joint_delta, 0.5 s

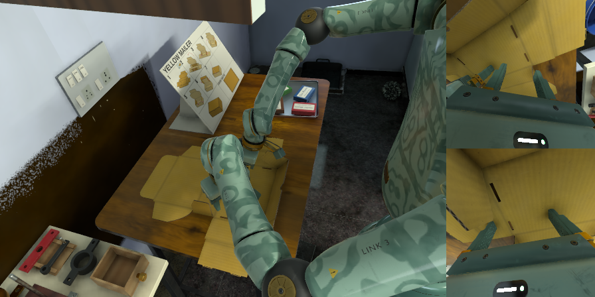R joints 90 10 -124 78 90 -59 96, 519 -60 16, 21 0 -98, -1 100 0, 109. L joints 61 29 -66 93 90 -102 49, 513 121 98, 12 -14 -98, 62 78 -4, 57. Torso joints 320. Base. Camera 295 527 730, 32 -64 -70, -93 -33 -13

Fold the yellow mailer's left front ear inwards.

R483491497477494509486501 L497545476572549450355505 T499 B500500500
